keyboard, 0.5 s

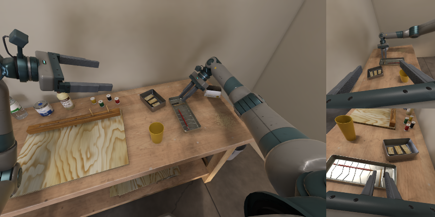R 122 583 657, -62 76 -21, -32 0 95, 28. L -216 268 421, 72 44 54, 54 14 -83, 128. Camera 648, 0 72 69, 100 0 0

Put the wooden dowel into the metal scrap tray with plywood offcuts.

R> a1 f1
